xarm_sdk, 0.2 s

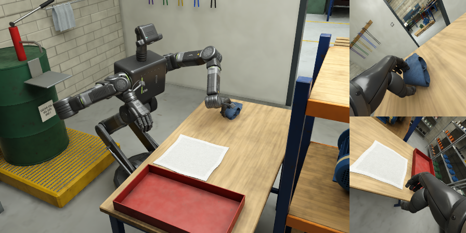R 411 -324 162, 0 0 -100, 100 0 0, 45, tips 15 17 124, 21 76 125, 4 77 125, -12 76 122, -28 79 109. L 511 222 40, -9 37 -93, 23 -90 -38, 55, tips 15 -12 124, 21 -82 126, 4 -81 125, -13 -82 122, -27 -84 109. Base. Camera 1431 -1144 953, -61 62 -50, 73 68 -5
right.set_servo_cartesian([411.3, -324.2, 162.2, -180.0, -0.2, 90.0])
right.set_gripper_position(396)
right.move_thumb(14.8, 17.0, 124.3)
right.move_index(21.0, 76.2, 125.0)
right.move_middle(3.7, 77.1, 124.8)
right.move_ring(-12.5, 76.4, 121.9)
right.move_little(-27.5, 78.7, 109.3)
left.set_servo_cartesian([510.7, 222.2, 39.8, -157.7, -0.1, 14.2])
left.set_gripper_position(487)
left.move_thumb(14.8, -11.6, 124.2)
left.move_index(20.9, -81.9, 125.5)
left.move_middle(3.7, -81.4, 125.3)
left.move_ring(-12.7, -82.1, 121.5)
left.move_little(-27.5, -84.3, 109.1)
base.move(0.0, 0.0, 0.0)

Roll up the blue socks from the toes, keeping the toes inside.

right.set_servo_cartesian([411.0, -324.4, 162.3, -180.0, -0.2, 90.0])
right.move_thumb(14.7, 17.1, 124.3)
right.move_index(21.1, 75.4, 125.0)
right.move_middle(3.7, 77.0, 124.8)
right.move_ring(-12.5, 76.5, 121.9)
right.move_little(-27.5, 78.9, 109.3)
left.set_servo_cartesian([509.5, 224.3, 26.9, -157.8, -0.2, 14.2])
left.set_gripper_position(440)
left.move_thumb(14.8, -15.6, 124.2)
left.move_index(20.9, -79.4, 125.5)
left.move_middle(3.7, -80.4, 125.2)
left.move_ring(-12.7, -77.6, 121.5)
left.move_little(-27.5, -79.8, 109.1)
base.move(0.1, 0.0, 0.0)
